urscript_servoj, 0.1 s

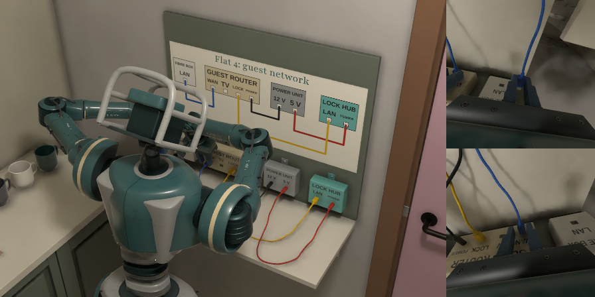R joints 96 -15 -103 66 -98 76 -98, 490 154 94, 33 0 -94, -1 100 0, 25. L joints 114 70 -119 120 -100 69 -129, 445 313 115, 31 0 -95, 0 100 0, 15. Torso joints 447. Base. Camera -884 -794 1284, 70 44 -56, 52 -85 -2
servoj([1.6711, -0.2538, -1.7985, 1.1480, -1.7149, 1.3268, -1.7081]) # right
rq_move(197) # right
servoj([1.9978, 1.2293, -2.0781, 2.0906, -1.7465, 1.2058, -2.2541]) # left
rq_move(221) # left
set_torso([0.447])
set_base([0.000, 0.000, 0.0000])

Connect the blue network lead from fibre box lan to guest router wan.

servoj([1.7290, -0.1700, -1.7686, 1.3144, -1.6959, 1.3646, -1.6389]) # right
servoj([1.9797, 1.1853, -2.0724, 2.0912, -1.7561, 1.1969, -2.2065]) # left
rq_move(255) # left
